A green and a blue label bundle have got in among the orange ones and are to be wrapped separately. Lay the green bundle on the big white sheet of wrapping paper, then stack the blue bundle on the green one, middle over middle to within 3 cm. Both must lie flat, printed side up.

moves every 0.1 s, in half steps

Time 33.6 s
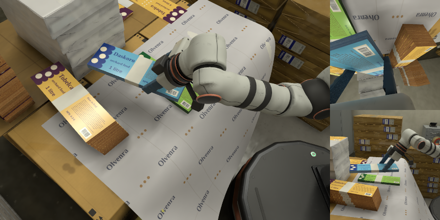C558 R497631351447582524458499409088e588609331

R558558553503530500500
R547568543503526500500
R536568534503522500500
R526560522503516500500
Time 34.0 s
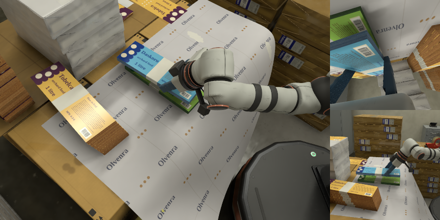C558 R507646361453582534441500420088e598613336

R515548510503510500500
R506536502
R503522500500502500500
R501510498
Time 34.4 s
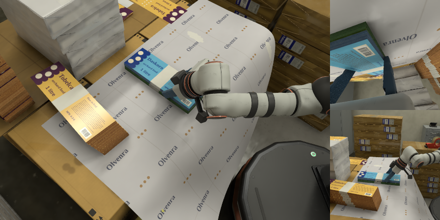C558 R508655363455582536437499423088e599614336

R500500500503500500500
R501498498
hold
hold
R501500498500500500510
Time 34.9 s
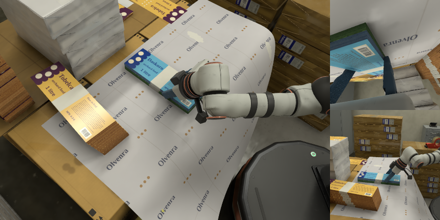C558 R508656363455582536437500423088e599614336

hold
hold
hold
R500494500
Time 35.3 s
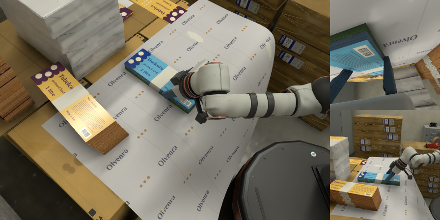C558 R508656363456582536437500423096e599614336

R498482499
R498464496
R498446496
R498428499
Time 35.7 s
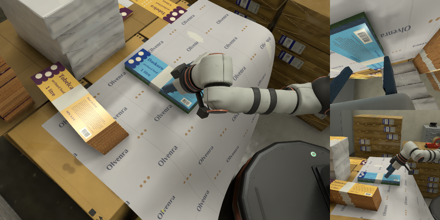C558 R508646362456582536437500423096e598614336

R500416500
R500420500
R501434498
R501454498
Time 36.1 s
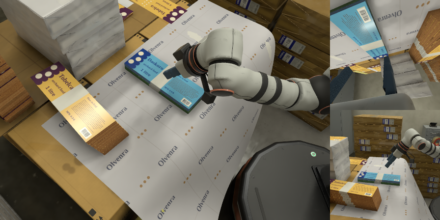C558 R508630363455582536437500423096e594612335

hold
R500496500
hold
hold
